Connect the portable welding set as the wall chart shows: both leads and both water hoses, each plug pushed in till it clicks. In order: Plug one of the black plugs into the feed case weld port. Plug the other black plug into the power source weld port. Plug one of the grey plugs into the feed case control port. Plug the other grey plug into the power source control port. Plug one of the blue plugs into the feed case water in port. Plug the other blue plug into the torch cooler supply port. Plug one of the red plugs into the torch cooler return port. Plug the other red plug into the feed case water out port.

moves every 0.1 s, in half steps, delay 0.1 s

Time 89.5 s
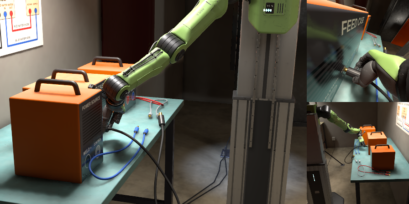C516 R457633636468594508526501596020t515528624i524563626m507562625r490543556e516562653

R490494499
R484492502
R478492502496500502500
R474492503
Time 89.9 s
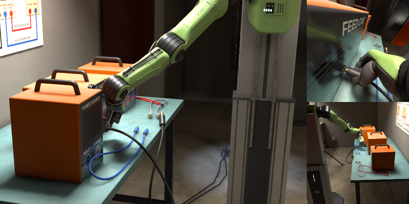C516 R457633637468595507526502596020t514528624i524563626m507562625r490543556e516561653

R474494503496498502500
hold
hold
hold
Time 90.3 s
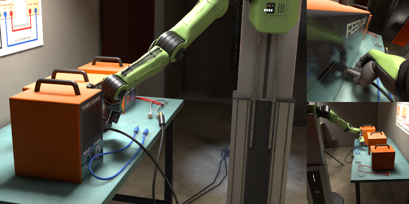C516 R455633637468595506526502596020t513528624i523563626m507562625r490543556e515560653

hold
hold
hold
hold
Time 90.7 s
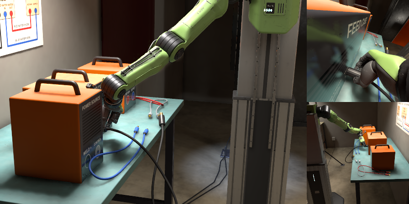C516 R455633637468595506526502596020t513528624i523563626m507562625r490543556e515560653

hold
R492492497
R496494496
R502496496500500500500
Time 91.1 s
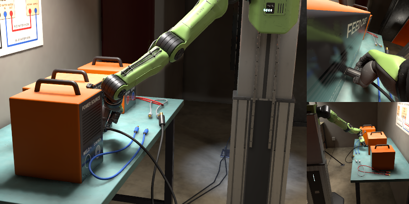C516 R456633637468594507526502596020t513528624i523563626m507562625r490543556e515560653

R506496495
R506496495
hold
hold
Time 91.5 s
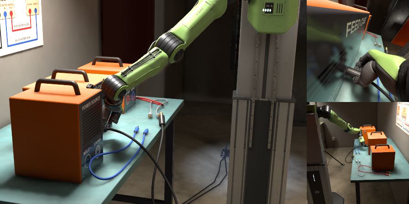C516 R456633637468594507527502596020t515528624i524563626m508562625r490543556e516561653

R502498500500500500500
hold
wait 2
Rt502524492i498488496m498489496
Rt500504499i500498499m500498499
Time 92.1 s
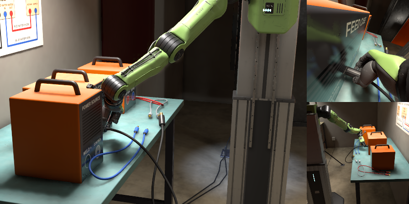C516 R456633637468594507527502596020t515528624i524563626m508562625r490543556e516561653

Rt500499500i500501500m500501500
Rt500498500i500502500m501502500
R502498500t500497500i500503500m500503500
Rt500495500i500506500m500505500r500499502
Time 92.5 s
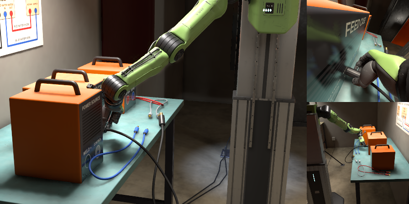C516 R456633637468594507527502596026t514525624i524565626m508565626r490543556e516561653

Rt500494500i500508500m499509500r500499505
Rt501496500i499506500m499507500r500499505
Rt501499500r500499505
Rr500499505
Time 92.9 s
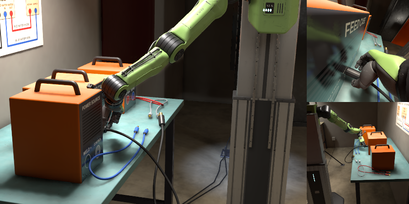C516 R456633637468594507527502596039t515519624i524573626m507574625r490542562e516561653

R504492498500500502500m499500500r500498504
R513476491503500506500
R522460482503502510500
R523450475500508514500
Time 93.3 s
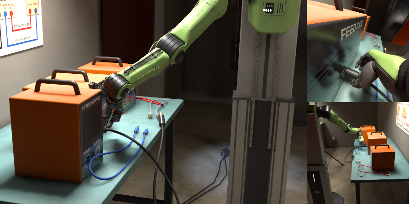C516 R458629635464593509527502596039t515520624i523574626m506574625r490540566e517564656

R518454478498512514500
R511474487
hold
hold
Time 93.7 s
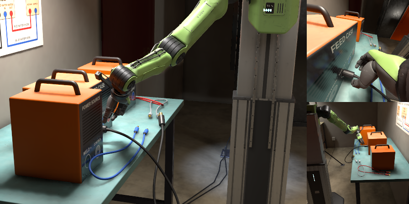C516 R461622632459591510532505595039t515520624i523574626m506574625r490540566e517565657

hold
hold
hold
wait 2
R498500502500486500500t500497500i500504500m500503500
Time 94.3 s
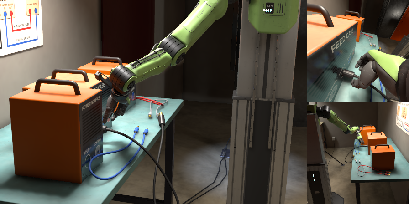C516 R461622632459591510532504595039t515520624i523574626m506574625r490540566e517565657

R499500506500472498500
R503500512504460496500
R510500515505454493500
R514502521509450491500
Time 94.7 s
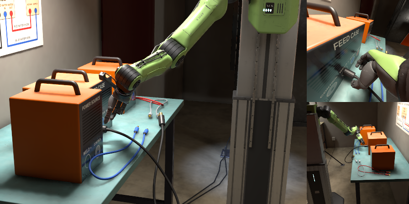C516 R461623633460592502511503599045t515517624i523577626m506577625r490540566e517568664

R517502524513450489500
R517502528515452488500
R519502530519454486500
R522502532521456486500
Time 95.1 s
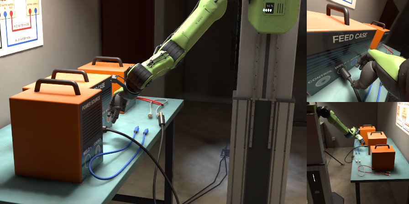C516 R465623638468595497475494597045t515517624i523578626m506577625r490540566e518572679

R522500532521458486500
R519502528519466488500
R514502521515476490500
R507500511508488495500
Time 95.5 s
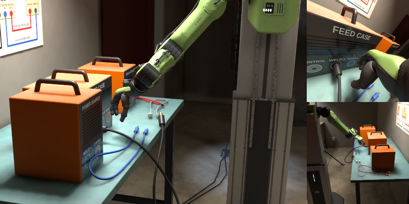C516 R469623645477597503448485584045t515517624i523578626m506577625r490540566e517572690

hold
R500500500500500500500
hold
B499500499
B492500499
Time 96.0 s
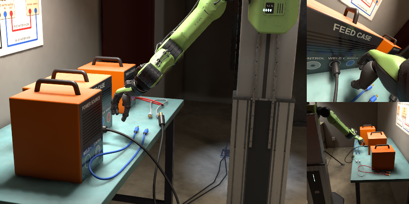C516 R470623646478598505445484582045t515517624i523578626m506577625r490540566e517571692

B480500500
B466500500
B453500500
B444500500
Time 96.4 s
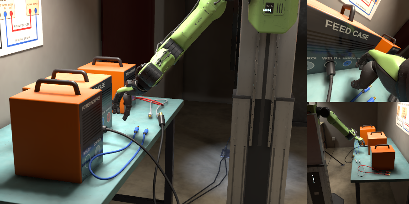C516 R471624652479598505445484582045t515517624i523578626m506577625r490540566e519571700

B439500500
B439500500
B441500500
B448500500
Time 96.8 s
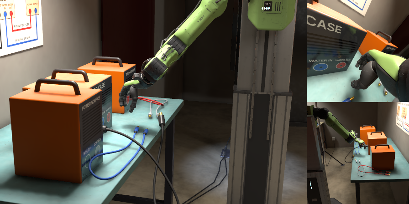C516 R476623678478598505445484582045t515517624i523578626m506577625r490540566e524571724

B459500500
B472500500
B487500500
B497500508
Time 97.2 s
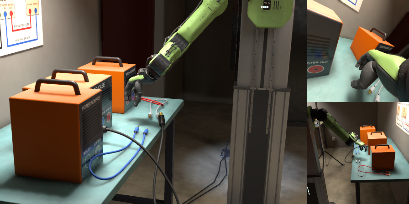C516 R480623697478598504445484582045t515517624i523578626m506577625r490540566e528571743

R499502492 B501500524
B500500543
R502498498 B500500556
R504496502500498500500 B500500563
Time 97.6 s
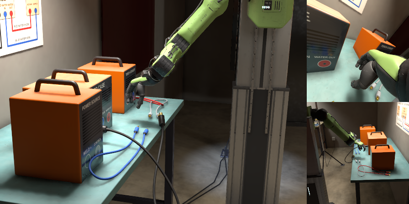C516 R483624686478598503440484579045t515517624i523578626m506577625r490540566e528571736

R502498500 B500500562
B500500554
B500500539
B500500521
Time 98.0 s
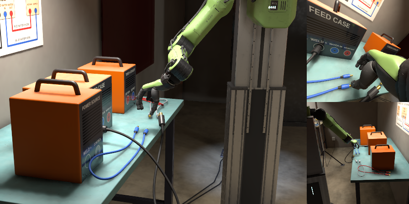C516 R496623662478598499427484566045t515517624i523578626m506577625r490540566e531571719

R499500504
R499500504500502500500
hold
hold
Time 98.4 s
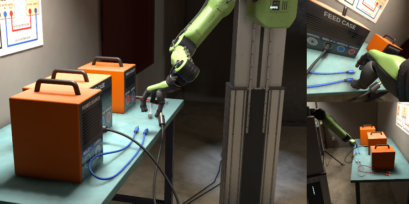C516 R499623658478598499425484564045t515517624i523578626m506577625r490540566e532571715

hold
hold
R505502517509488497500
R510504536519476495500
